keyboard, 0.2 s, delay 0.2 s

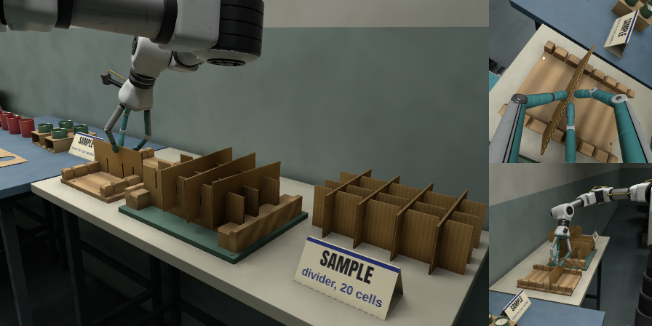R -318 284 1012, -39 87 31, 63 1 77, 15, tips 0 -13 199, 13 7 199, -13 7 199. Camera 380, 0 30 95, 100 -1 0

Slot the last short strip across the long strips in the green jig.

> x11 index -2 -1 0 middle 3 -2 0
